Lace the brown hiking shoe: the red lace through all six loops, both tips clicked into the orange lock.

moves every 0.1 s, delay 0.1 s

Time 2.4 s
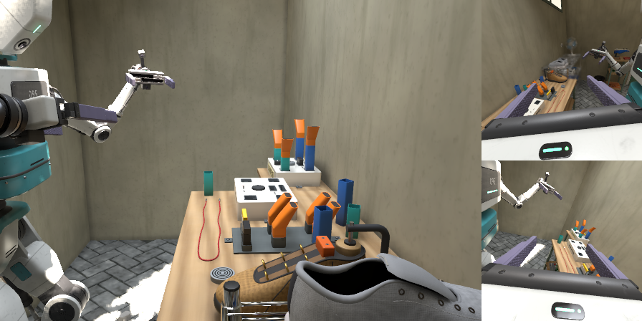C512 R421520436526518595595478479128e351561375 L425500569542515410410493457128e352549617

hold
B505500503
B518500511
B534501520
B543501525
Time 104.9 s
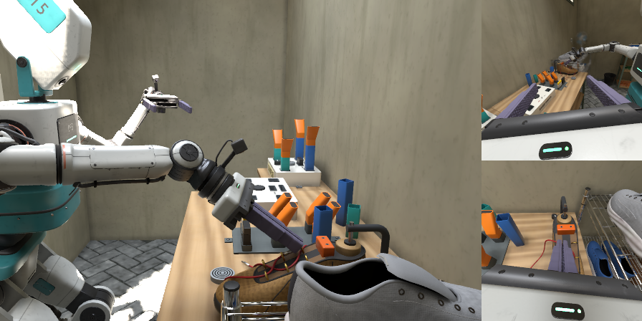C512 R532572402580559493484509402003e410527374 L439524581549515414414493449128e362573622

R503497491503510500500
R504496491503509500500
R507491487503511497500
R508488485503513496500
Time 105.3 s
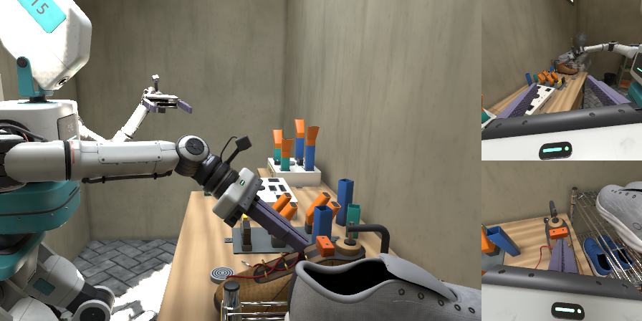C512 R534569397579558484469515406003e413527376 L439524581549515414414493449128e362573622

R504496492504510499500e507493506
R499506500504505503500e506495505
R498508503
R499507502500500502510
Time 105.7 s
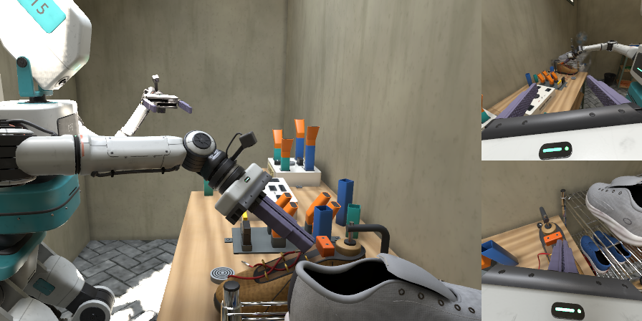C512 R535570396577561479460519410003e415525378 L439524581549515414414493449128e362573622

R500503501500500501507
hold
hold
R499501500500500499500
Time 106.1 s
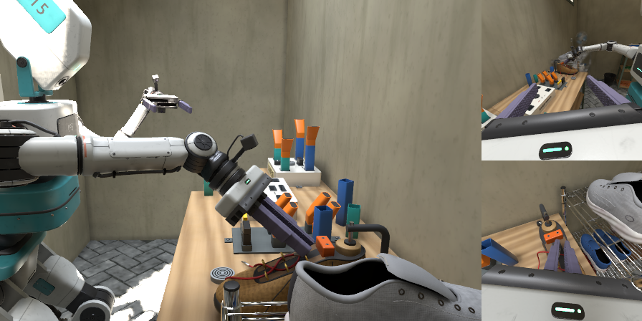C512 R535571396576561479460519410009e415525379 L439524581549515414414493449128e362573622

R495501503499502497505
R490502505498504494513
R487504507496500492500
R487507508494496492500
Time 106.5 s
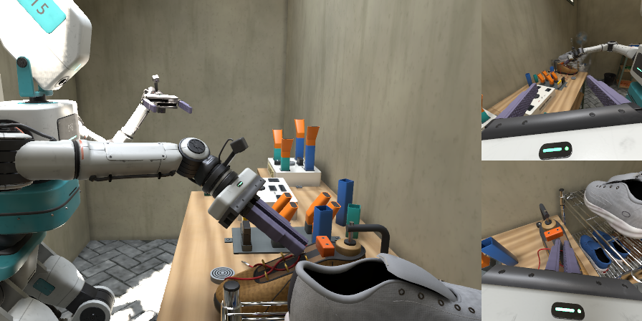C512 R530572398581552475461518410022e412527376 L439524581549515414414493449128e362573622

R492505506495496494500
R498502504
hold
hold
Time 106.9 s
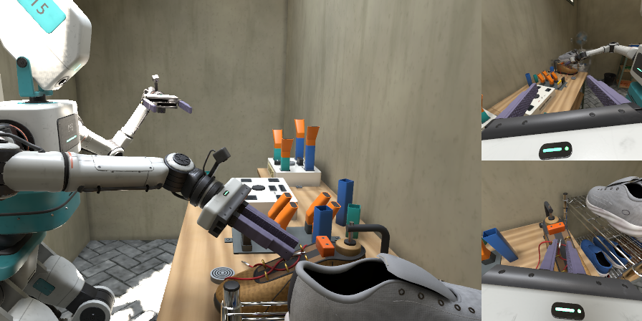C512 R529573400584548476464517408022e410529375 L439524581549515414414493449128e362573622

hold
R499501503499494504490
R498503507498488507488
R500505505499491504500
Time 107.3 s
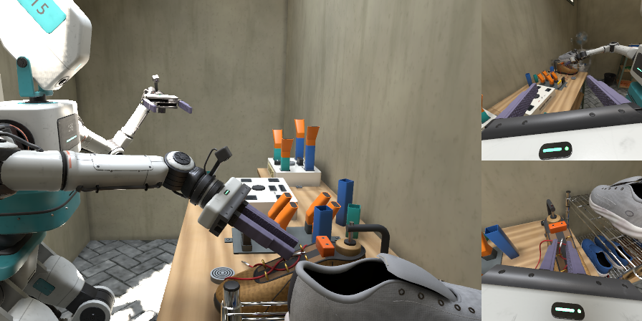C512 R528574401583553484473513405022e409529374 L439524581549515414414493449128e362573622

R502507502
R502506500
hold
hold
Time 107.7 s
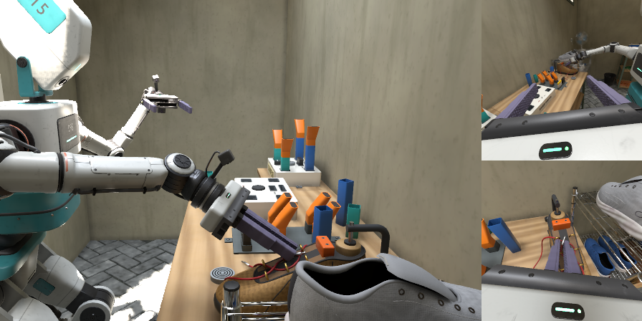C512 R529576402583553485474513404010e409529374 L439524581549515414414493449128e362573622

R500500500500500500490
hold
R500500500500500501500
R497496500499497502500
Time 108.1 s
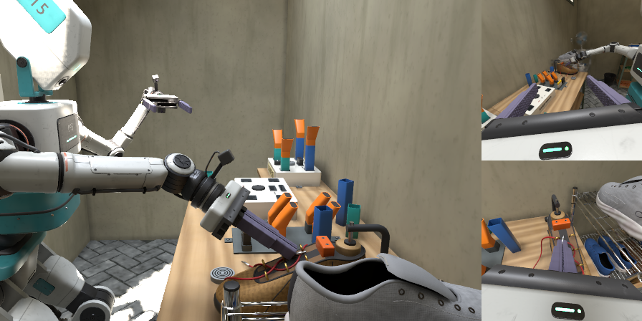C512 R529575402583554485474513404001e409529374 L439524581549515414414493449128e362573622

R494491499498493504500
R493489493498490506500
R494489488497489508500
R494493487496488509500
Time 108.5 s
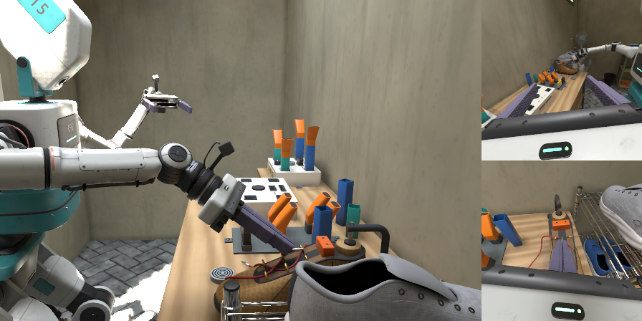C512 R526572399580560493486508401001e405528371 L439524581549515414414493449128e362573622

R495496488496488509500
R496500488496488509500
R497502490496489508500
R498502494498493505500
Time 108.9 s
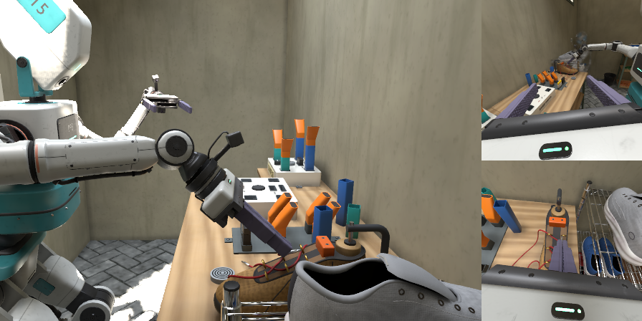C512 R524571394572570503503501400001e404527371 L439524581549515414414493449128e362573622

R499501498499498502500
hold
hold
hold
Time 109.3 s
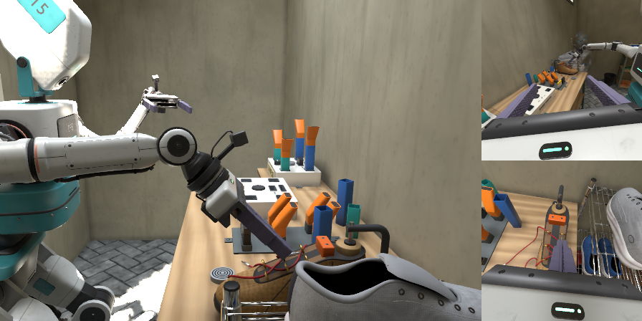C512 R524571393570571504505500400001e404527371 L439524581549515414414493449128e362573622

hold
hold
R503505499500500501500e505494503
R507508499e509494505
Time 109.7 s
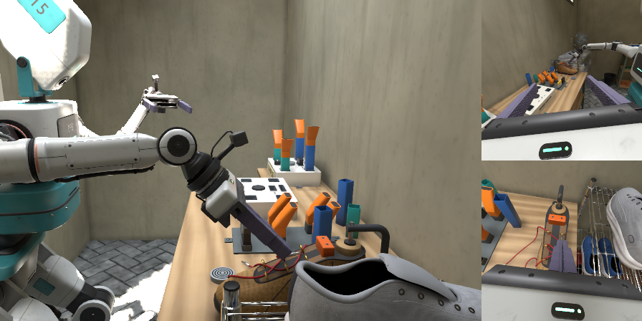C512 R525573393570572504505500400001e405526372 L439524581549515414414493449128e362573622

R510505500500500498500e506501503
R509503500500500495500e501504500
R511499500500500488500
R513499502500499482500
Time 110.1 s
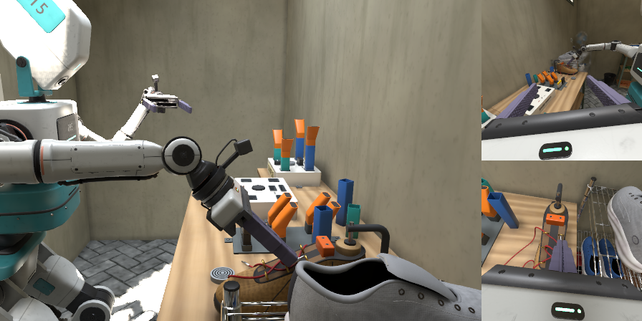C512 R528575392575567503504500400001e405527371 L439524581549515414414494449128e362573622

R512497505501499483500
R505501501501500487500
R503499500500500488500
R502500500500500490500
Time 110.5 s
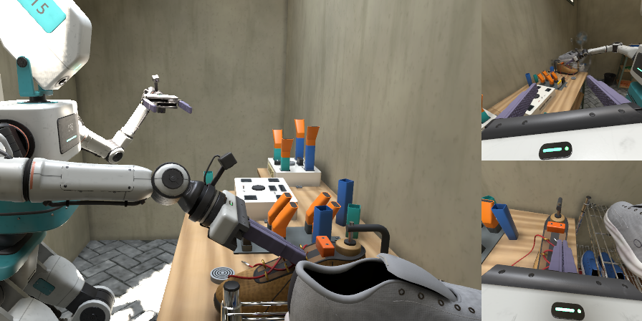C512 R531574393588548504505500400001e401531369 L439524581549515414414493449128e362573622

R502499501501499494500
R501499499500500498510
R501499499500500500508
R501500500500500500500
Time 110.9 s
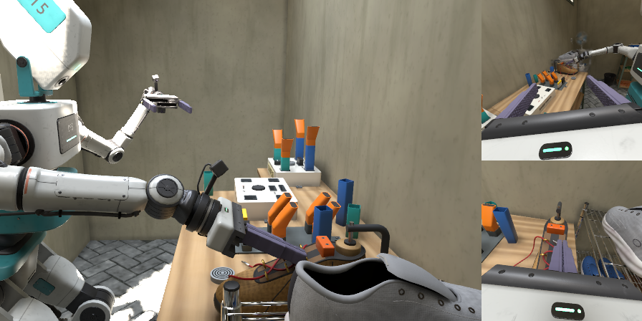C512 R532574393590544505506500400011e400532369 L439524581549515414414493449128e362573622

hold
R500499500500500501500
R502496499500500506505
R504492499499501511511
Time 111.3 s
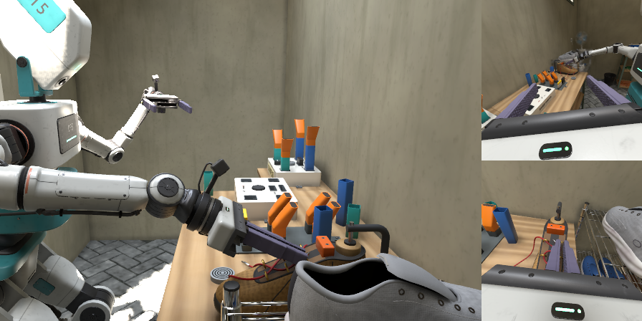C512 R532573393588547505505500400008e401531369 L439524581549515414414493449128e362573622

R507491499499501515500
R510492498500500517500
R511498499500499515500
R509505501500500511500
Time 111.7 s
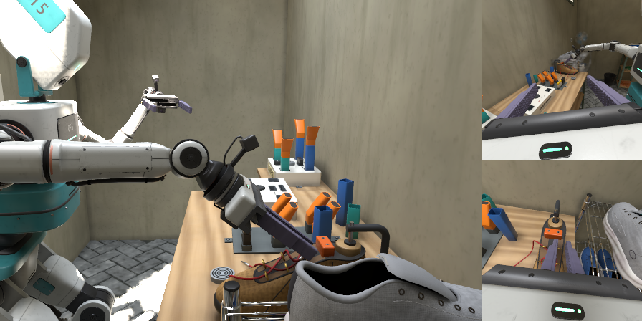C512 R537571393574568504506500400019e412525376 L439524581549515414414493449128e362573622

R506505501500500506500
Re506495505
hold
hold
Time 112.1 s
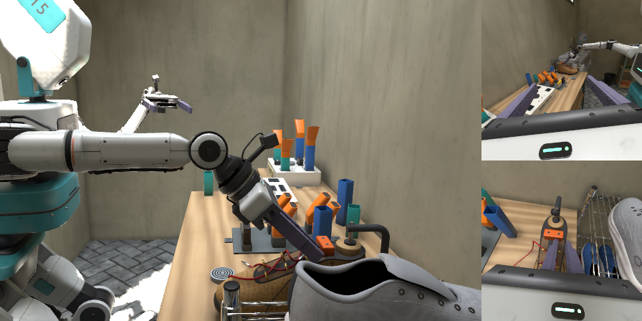C512 R538571393571570504506500400019e415523379 L439524581549515414414493449128e362573622

hold
hold
R492497502498497498497
R485496504497494495500
